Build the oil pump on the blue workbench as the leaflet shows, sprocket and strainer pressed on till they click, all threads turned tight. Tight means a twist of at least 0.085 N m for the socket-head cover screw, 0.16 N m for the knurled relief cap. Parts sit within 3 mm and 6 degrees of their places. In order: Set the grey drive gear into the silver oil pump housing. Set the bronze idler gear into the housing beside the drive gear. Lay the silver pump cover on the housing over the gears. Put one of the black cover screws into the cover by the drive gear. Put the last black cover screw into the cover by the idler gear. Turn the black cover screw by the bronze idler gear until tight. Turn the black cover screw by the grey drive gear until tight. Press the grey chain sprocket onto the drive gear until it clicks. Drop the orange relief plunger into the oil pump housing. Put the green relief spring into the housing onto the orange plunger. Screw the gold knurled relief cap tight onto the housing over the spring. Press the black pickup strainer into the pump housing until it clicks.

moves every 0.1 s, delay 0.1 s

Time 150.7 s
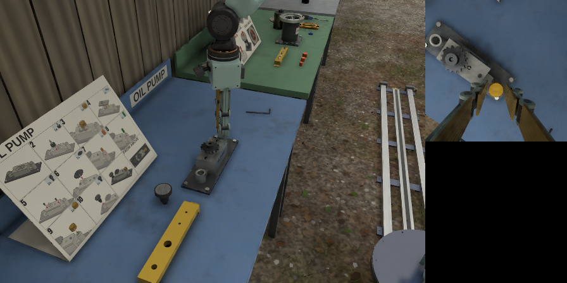C537 R507655480500600500486500599040e594491467

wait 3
R500496500
R500492500500499500528
R500486499499498501500
R498482496498497502500
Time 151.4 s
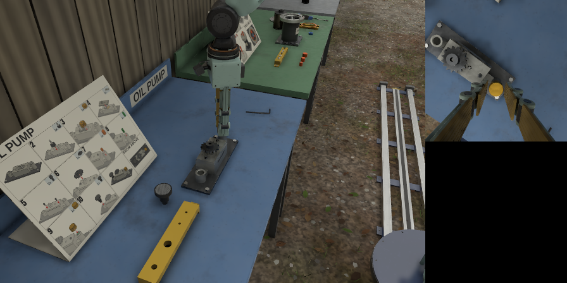C537 R507653480500600500486500599040e594491467

R493480489496494504500
R488484480495491507500
R481490468494489510500
R475492457492488512500
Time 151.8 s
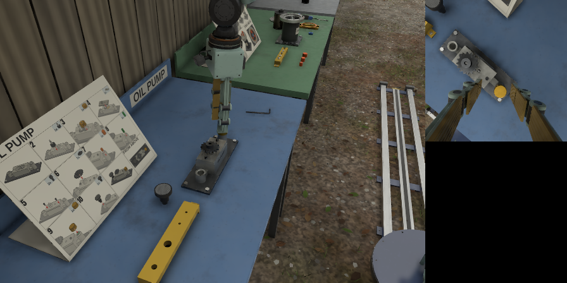C537 R504646476493600495477503597068e599485466

R470496451492487513500
R469498449492487514500
R469500447491489515500
R469501448491490515500
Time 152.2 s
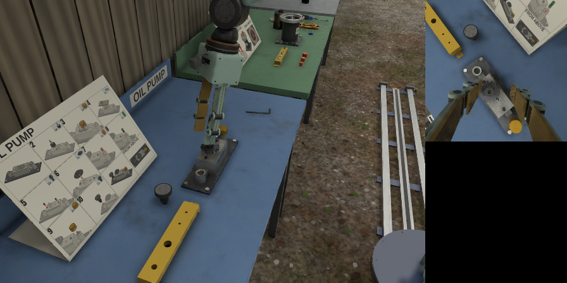C537 R491643455478596483458507590068e599485460

R471502453492491515500
R473502456492492515500
R476504461493493514500
R477508465494494513500
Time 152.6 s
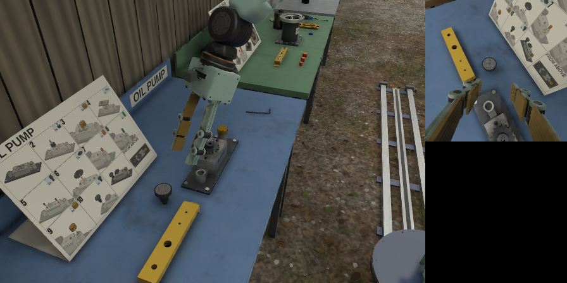C537 R479644434463588470445505583068e595488455

R481511471494495511500
R486512479495496509500
R490512488497497507500
R495509494
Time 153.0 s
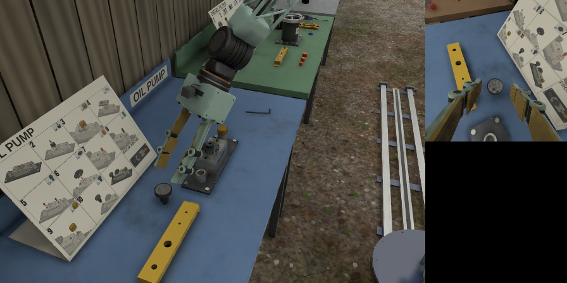C537 R470648421453579461438501578068e590494451

R498506498498500502500
hold
hold
hold
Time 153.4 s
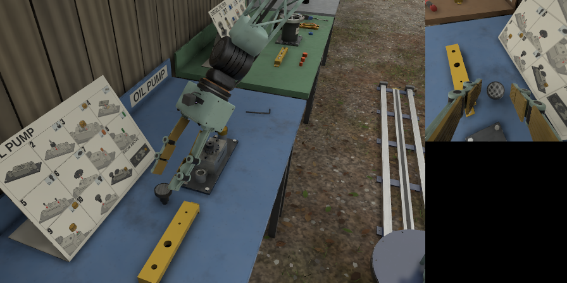C537 R469651420451577459437500577068e588497451

hold
R499504499
R498509498
R496515497
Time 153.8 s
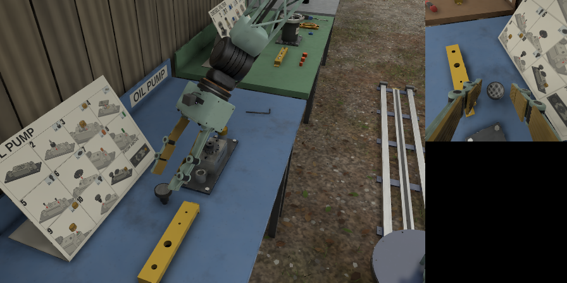C537 R469652419450577459437501577068e588497451

R495517497
R496516497500500501500
R498514498
R499508498
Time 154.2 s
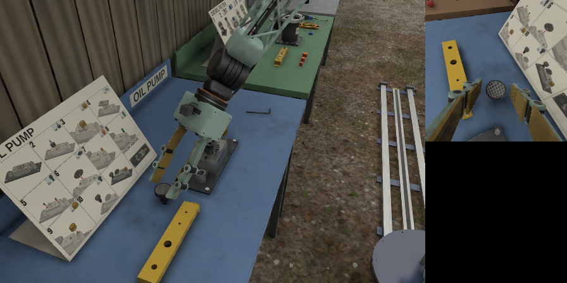C537 R467659418451577459437501577068e584503451

R499505499
hold
R500501500
hold
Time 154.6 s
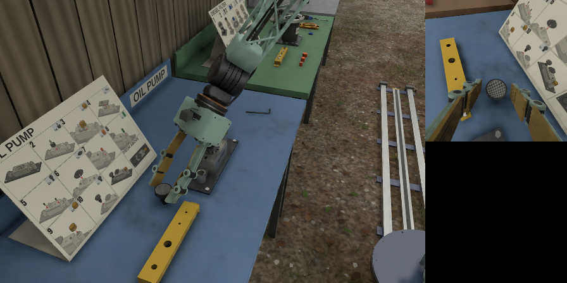C537 R467661418450576459437500577068e583505451

R500500500501500500463
R500500500
hold
hold
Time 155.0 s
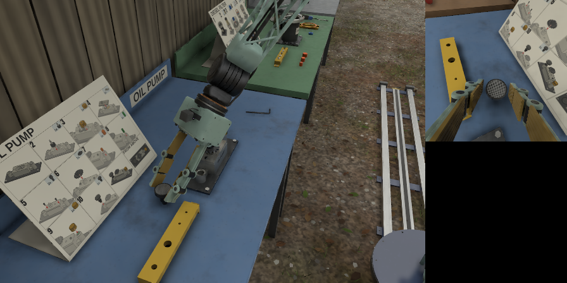C537 R467661418450577460437499577054e583504450

hold
hold
hold
hold
R500498500
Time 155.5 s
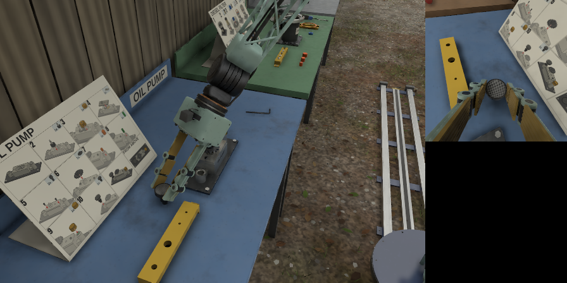C537 R467661418450577460437499577045e583504450

R500495500
R502491501
R504487503
R510485508
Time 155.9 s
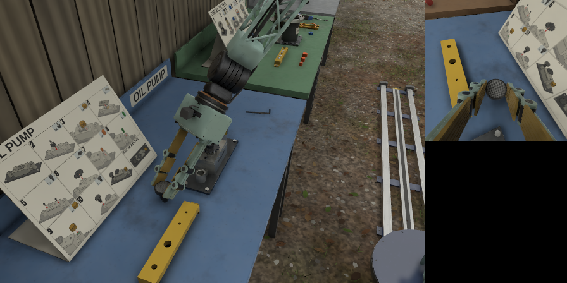C537 R467659418450577460437499578045e584503450

R517484514
R525485521
R530487526
R533489528499500498500
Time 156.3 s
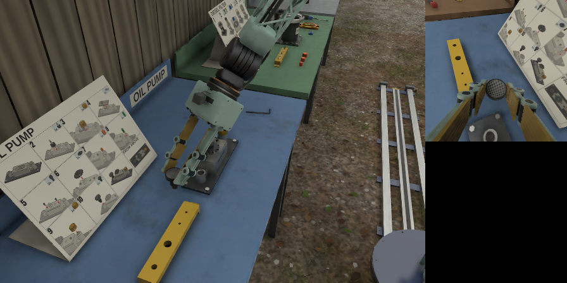C537 R476652425449576460437499578045e590495454

R532491527
R528496523
R522501518
R513505511
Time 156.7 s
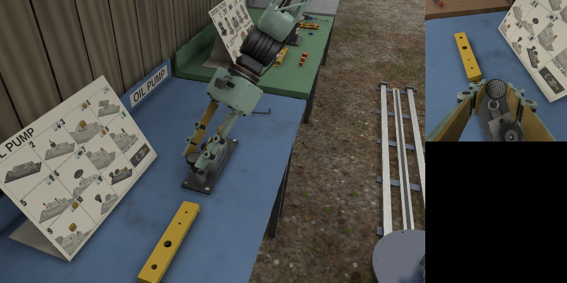C537 R489648436449576460438500578045e597487461

R506505505500500499500
hold
R500501501
hold
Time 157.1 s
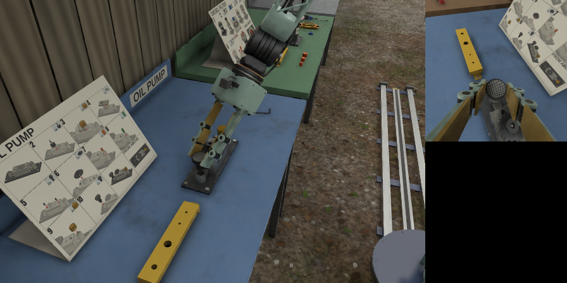C537 R491650438450576460438500578045e597486464

R500500500
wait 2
R500501500
R500502501
R500503501
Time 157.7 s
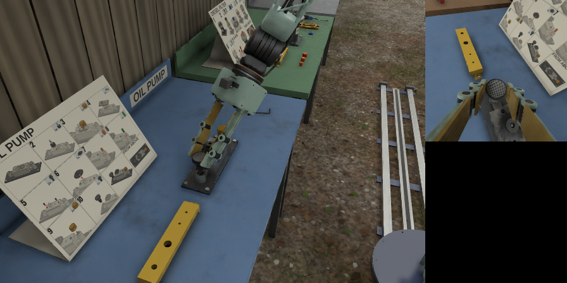C537 R491650438450577460438500578045e597486464

R500503501
R500504500
R500505500
R499506500
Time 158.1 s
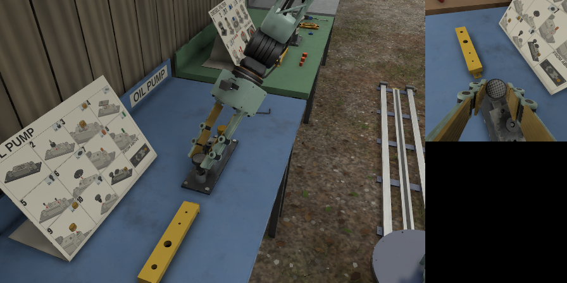C537 R491652438450577460438500578045e597487464

R500506500
R500506500
R500505500
R500504500
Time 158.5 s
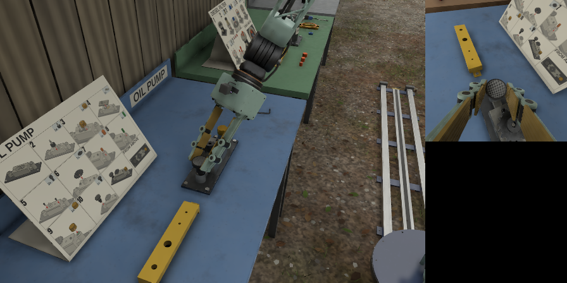C537 R491654438450577460438500578045e595489464

R500503500
hold
hold
R500502500
R500503500
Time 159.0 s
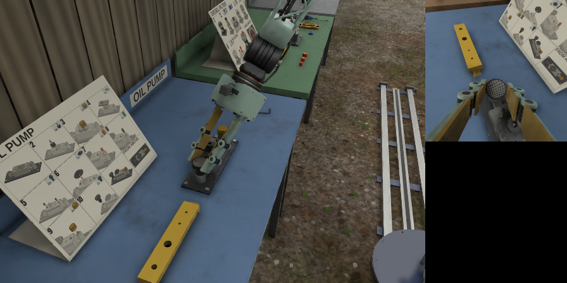C537 R491655438450576460438500578045e595490464

R500505500
R500508499
R499510499
R499512499
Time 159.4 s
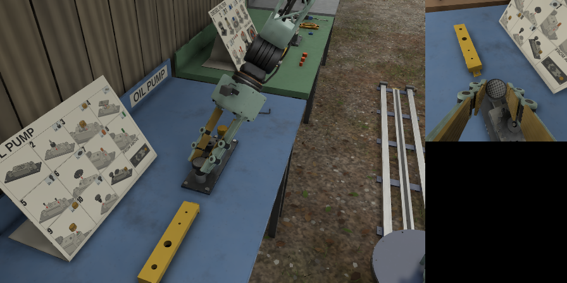C537 R491655438449576460438500578045e594490464

R499514499
R499515499
R499515499
hold
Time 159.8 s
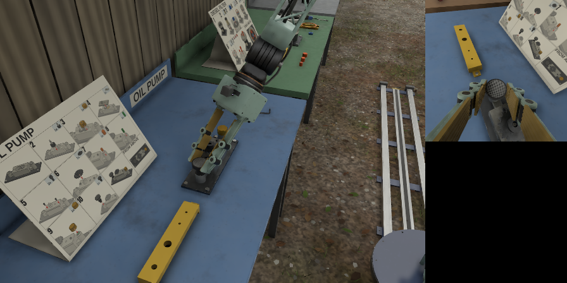C537 R491656438449575459438500578045e594491465

R499512499
R499510499
R500506500
R500503500
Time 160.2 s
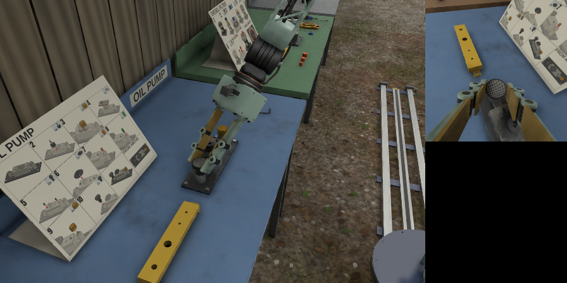C537 R491656438449575459438500578045e594491465

R500501500
R500500500
R500499500
hold
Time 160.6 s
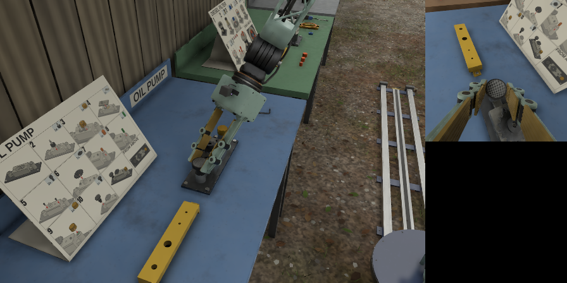C537 R491656438450576460438500578045e594490464

hold
R500499500500500500512
hold
hold
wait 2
